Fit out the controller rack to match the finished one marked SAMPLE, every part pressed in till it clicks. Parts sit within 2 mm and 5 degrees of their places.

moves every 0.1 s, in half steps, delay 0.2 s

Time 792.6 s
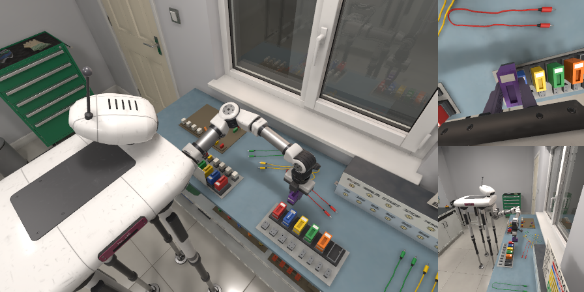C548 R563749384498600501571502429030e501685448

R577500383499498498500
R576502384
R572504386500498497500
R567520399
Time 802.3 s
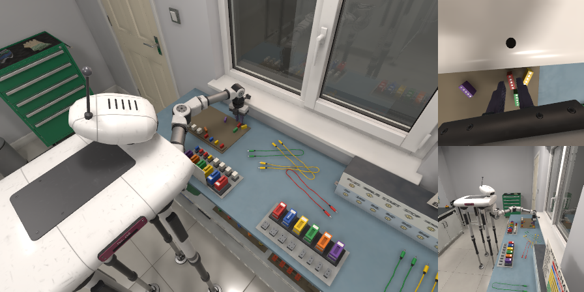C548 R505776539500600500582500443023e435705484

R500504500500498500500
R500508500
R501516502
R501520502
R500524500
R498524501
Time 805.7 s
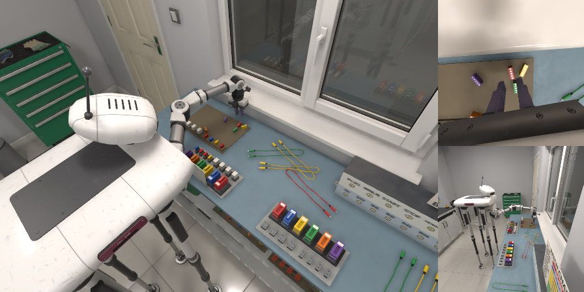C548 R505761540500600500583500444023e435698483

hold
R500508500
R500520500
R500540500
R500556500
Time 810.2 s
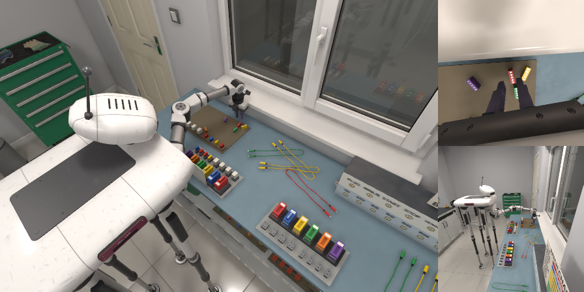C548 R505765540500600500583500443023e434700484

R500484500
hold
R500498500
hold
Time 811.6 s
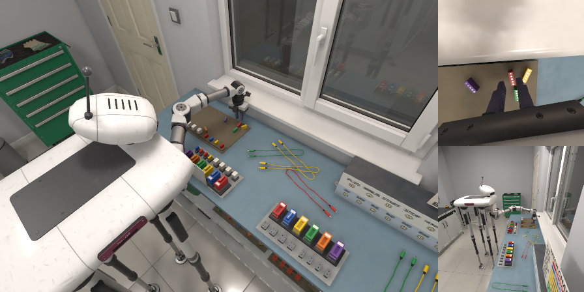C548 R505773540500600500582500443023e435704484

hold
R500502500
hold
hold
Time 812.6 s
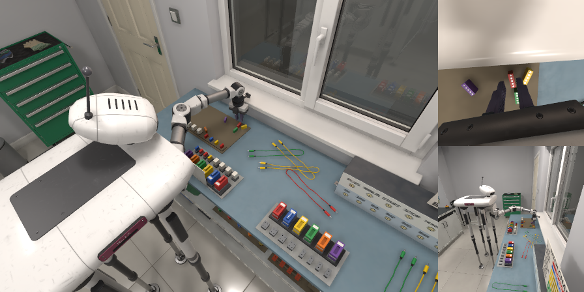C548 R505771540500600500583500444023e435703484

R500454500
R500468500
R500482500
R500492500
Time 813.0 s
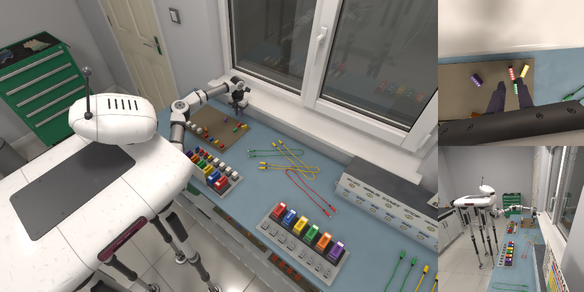C548 R505762540500600500583500444023e434698483

hold
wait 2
R500504500
R500510500
R500524500
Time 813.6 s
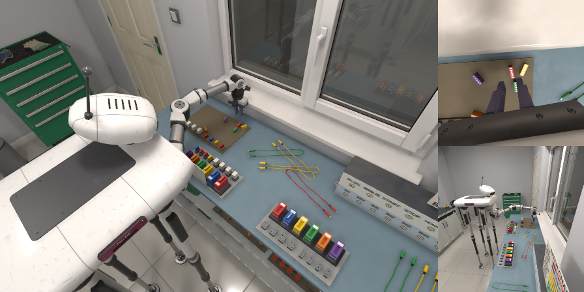C548 R505761540500600500583500444023e434698483

R500538500
R500552500
R500554500
R500546500
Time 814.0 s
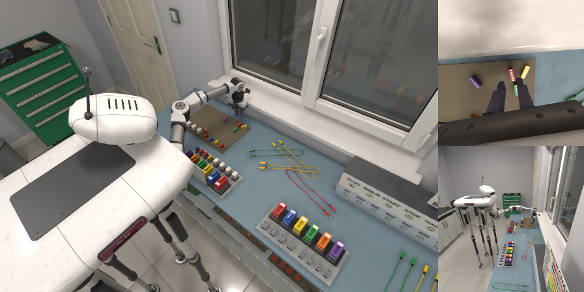C548 R505768540499600500583500444023e434701484

R500532500
R500518500
R500508500
R500502500
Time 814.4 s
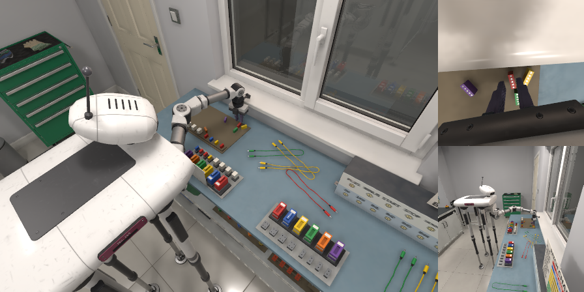C548 R505776540499600500582500443023e435705484

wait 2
R500496500
R500490500
R500476500
R500462500
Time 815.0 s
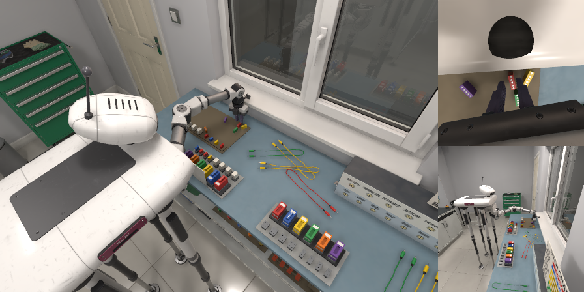C548 R505775540500600500583500443023e435704484

R500450500
R500446500
R500454500
R500466500
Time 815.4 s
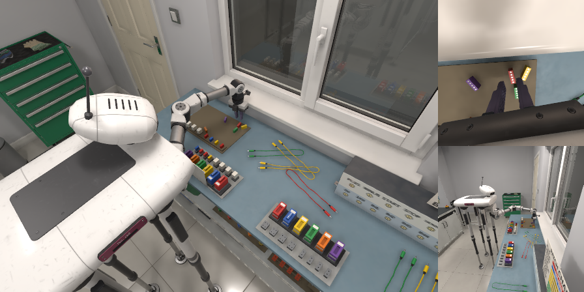C548 R505766540500600500582500443023e434700484

R500482500
R500492500
hold
hold
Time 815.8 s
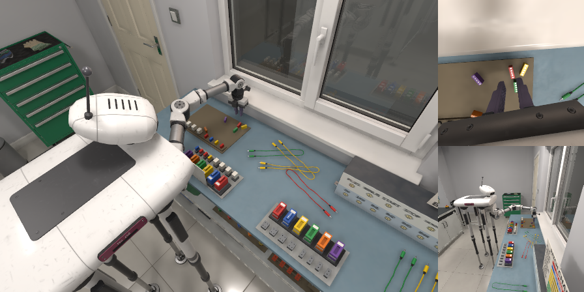C548 R505761540500600500583500444023e434697483

hold
R497496497500502500504
R494492489
R484490474500506500500e466498499
R474492462500510500500e449496498
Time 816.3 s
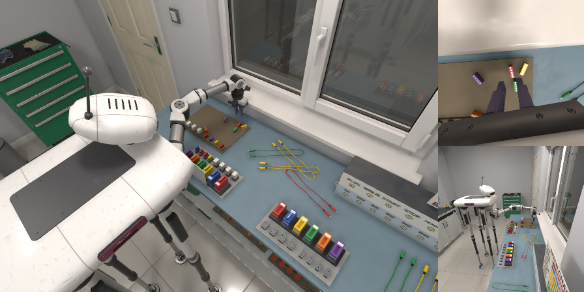C548 R504760539500600500582500443023e433697483

R470510457500512500500e445496496
R473530457500510500500
R481554467500508500500
R488568479
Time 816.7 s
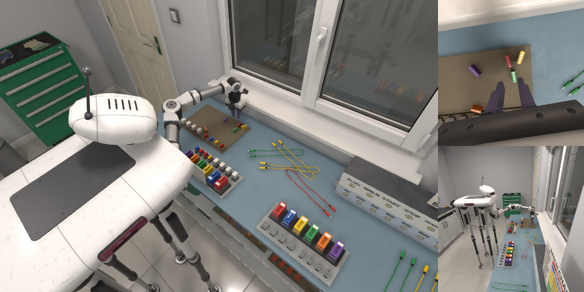C548 R499762531500600500578500437027e423696482

R495564491
R499548496
R500526500500502500500
R500512500
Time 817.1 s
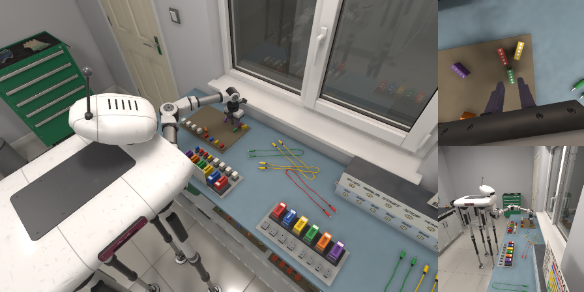C548 R497774528500600500577501436027e420702483

hold
hold
R500500500
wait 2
R500504500
R501508502
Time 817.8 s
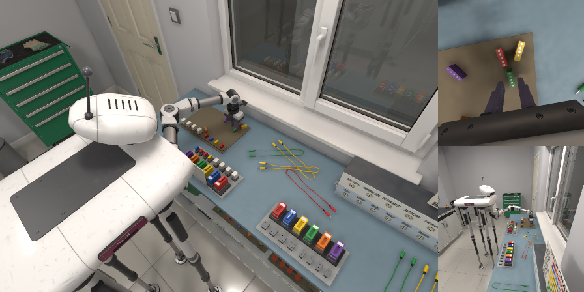C548 R497776528500600500576500435027e420702483

R501514502
R500518500
R500522500
R500524500
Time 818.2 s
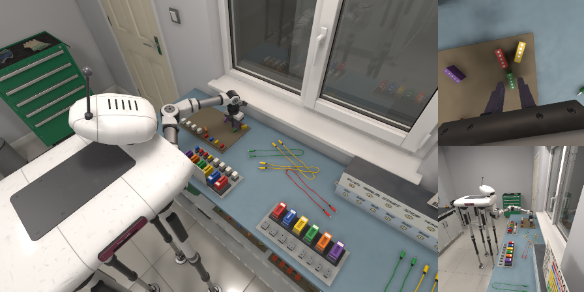C548 R497778528500600500576500435027e420704483

R500520500
R500512500
hold
hold
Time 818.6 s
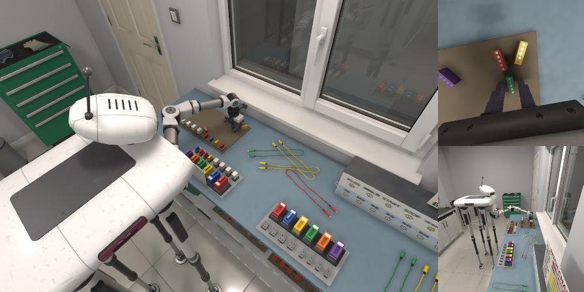C548 R497782528500600500576501435027e421706483

hold
R500500500499500498474
hold
hold
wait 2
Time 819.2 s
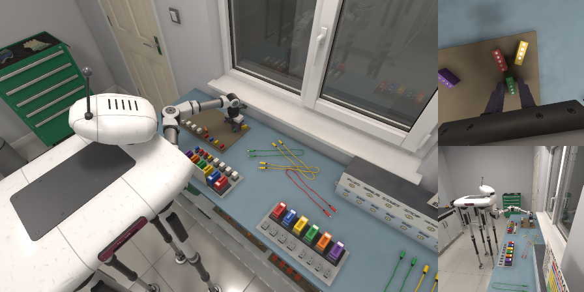C548 R497782528500600500576500435021e421706483

hold
hold
hold
R500492500
R500482497
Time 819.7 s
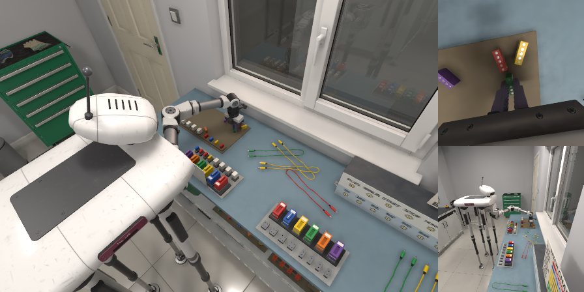C548 R497782528500600500576500435011e421706483

R505462488
R511442473
R522424448
R530414423
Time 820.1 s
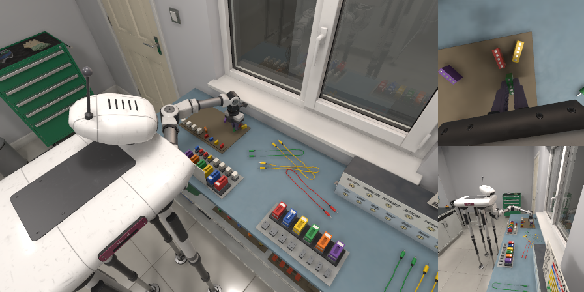C548 R499775525500600500576500435011e420702483

R540416400500500503500
R547426384
R554450373498502501500
R553470369
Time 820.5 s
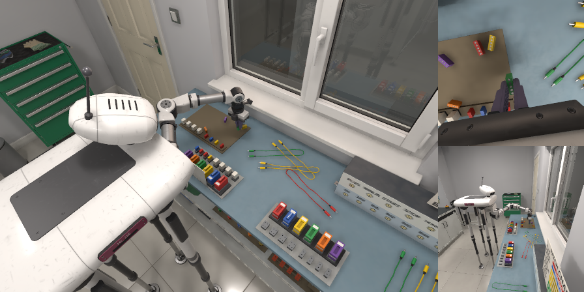C548 R507758507500600501576501435011e420691481

R554488368
R553496369
R556500369498502501500e558494502
R556500369
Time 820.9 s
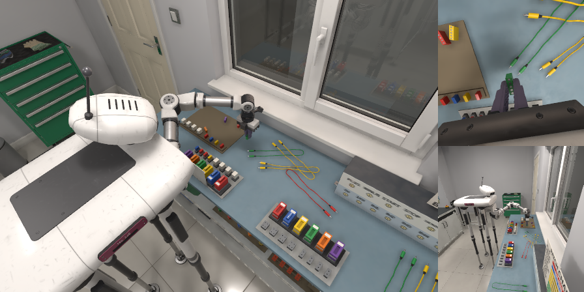C548 R518754480499600501576501434011e429685480

R556500369
R553500369
R553500369499502498500
R554500370
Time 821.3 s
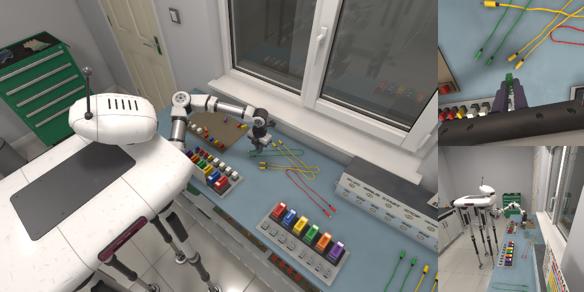C548 R530754453499600501575501434011e445683479

R554500370
R554500370
R554500370500502500500
R554500370
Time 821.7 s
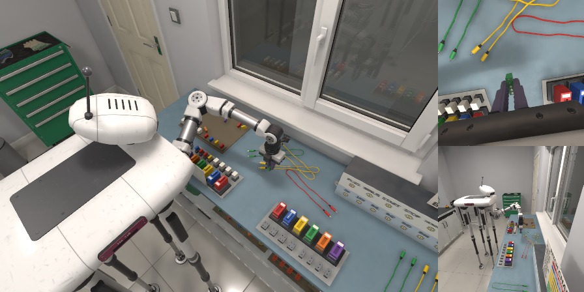C548 R541754426499600501574501433011e466681473

R554500370
R554500370
R554500370499502498500
R554504370
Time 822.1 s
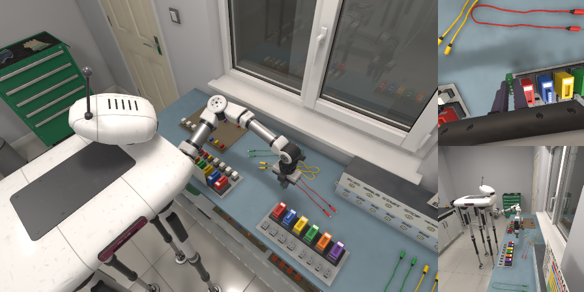C548 R553754399499600501574502433011e488681459

R555512372
R554520376500502500500e581530403
R548528388
R539532406
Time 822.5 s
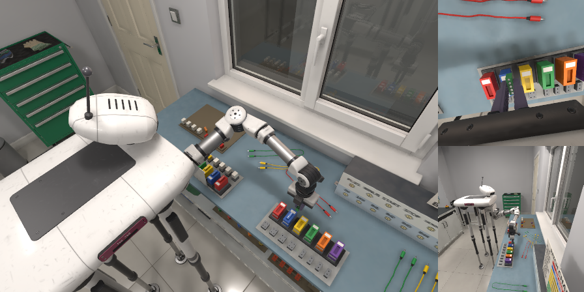C548 R564757373499600501573502432011e507685440

R529526435499500498500
R518518459
R510510481
R504506492
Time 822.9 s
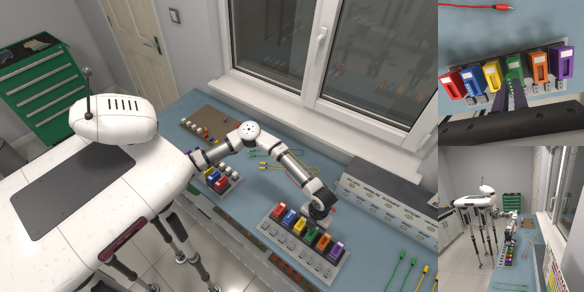C548 R571762358499600501573502431011e515690427

R502502499
hold
hold
R500504500
R499508498
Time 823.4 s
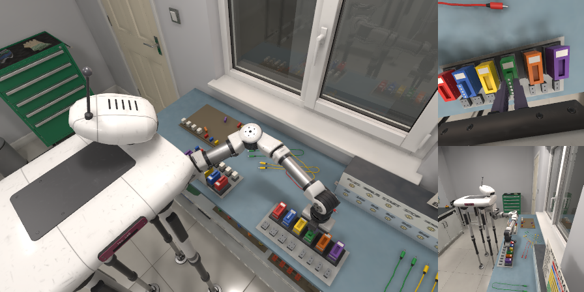C548 R571763357499600501573501431011e515690426

R500512497
R502512499
R500516500
R500516500499500498500
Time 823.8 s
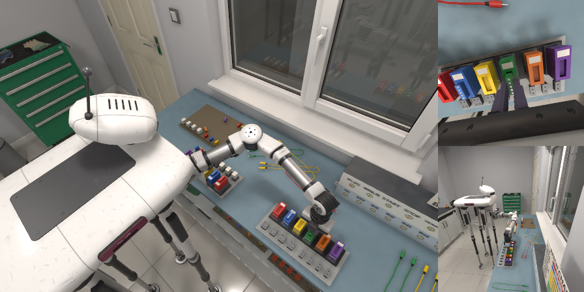C548 R571765356499600501573502431011e516692425

R500516500
R500516500
R500512500
R500510500
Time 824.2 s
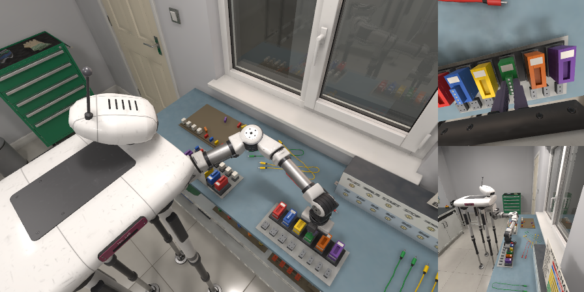C548 R571768356500600501573501431011e516693426

hold
hold
R500504500
R500500500
R500498500
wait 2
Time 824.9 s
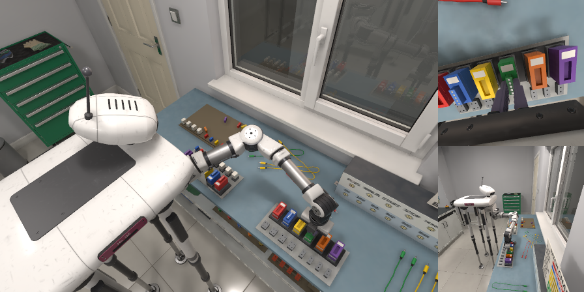C548 R571768356500600501573501431011e516693426

hold
hold
R500498500498500501515
hold
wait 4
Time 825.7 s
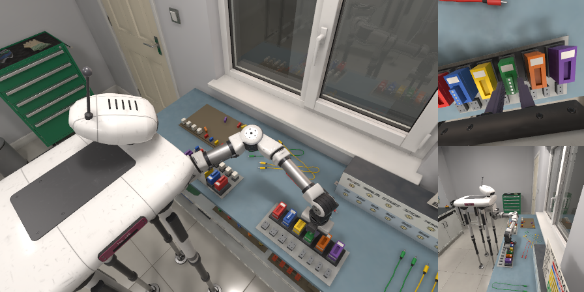C548 R571768356499600500573501431026e516693426

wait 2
R500494500
R500484500
R498468504500498500500
R496458511500496500500
R491460530500488500500
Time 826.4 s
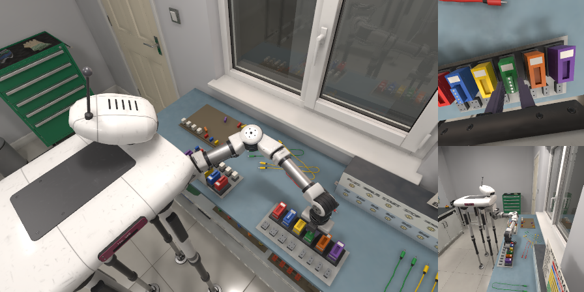C548 R571765356499600500573501431026e516691426

R483470552500478500500
R473482581500464500500
R466492603500454500500
R461498620501448502500
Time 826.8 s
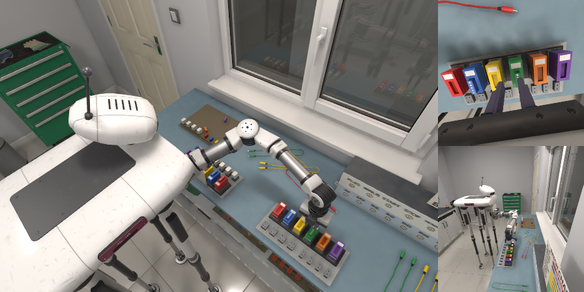C548 R569758364500600500580500440026e510686435

R457502628500444503500
R456502632498442501500e419506597
R455500635500442500500e414514594
R458500635500442500500e410504579
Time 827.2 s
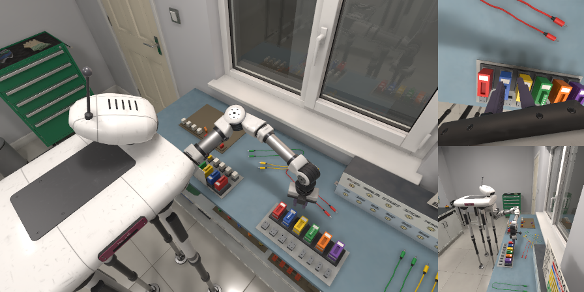C548 R560758389499600500597500475026e495683454

R457500634501442502500e405488564
R457500634501440502500
R457500634501440502500
R455502635500442500500
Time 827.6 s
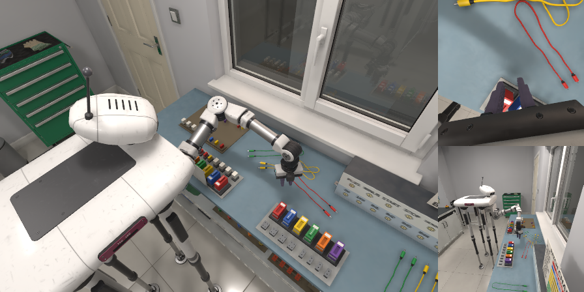C548 R551758417500600500599500516026e475682468

R455500635500442500500
R457500634500442500500
R457500634501442502500
R457502634501442502500
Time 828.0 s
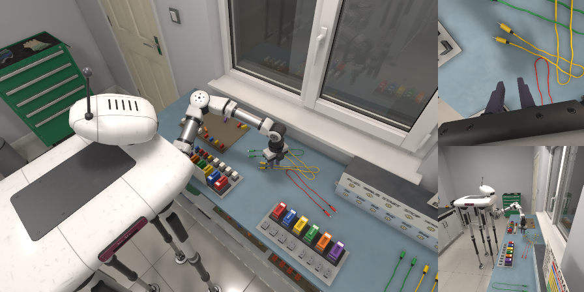C548 R541757445500600499583500556026e456679475

R458500635500440500500
R456500636500440500500e442506511
R456500636500442500500e451508509
R457500634501442502500e464508506
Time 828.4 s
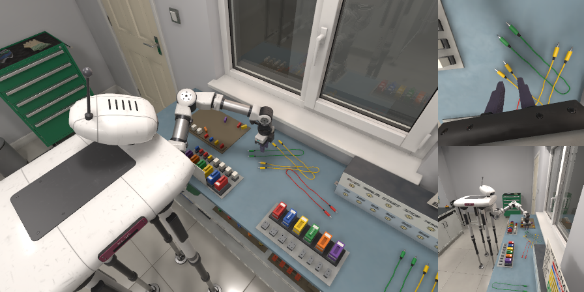C548 R532758472500600499552500585026e442679478

R457500634501442502500
R457502634500440500500
R457506634502442499500
R459520629503444500500
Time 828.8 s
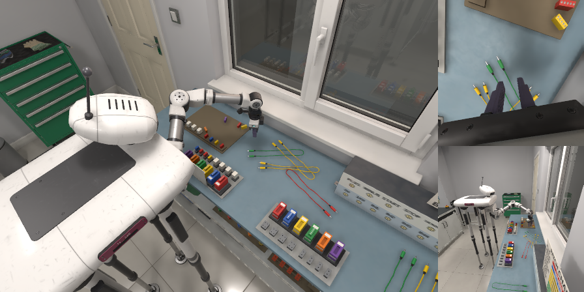C548 R523758500500600499513501599026e436681479

R463538618501448502500
R469560595500458500500e517542512
R477572570502470499500e516542510
R487564544502482499500
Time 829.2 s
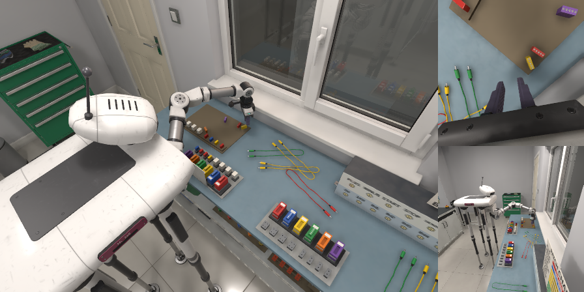C548 R514763525500600499474501597026e438688481

R495550522503490500500
R499530508
R501514502
R500504500500500500500
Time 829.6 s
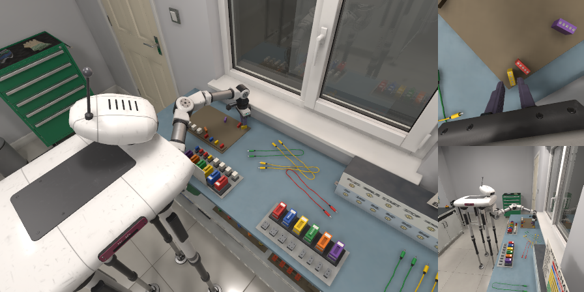C548 R511775533500600500462500593026e440694482

hold
hold
hold
R502502499
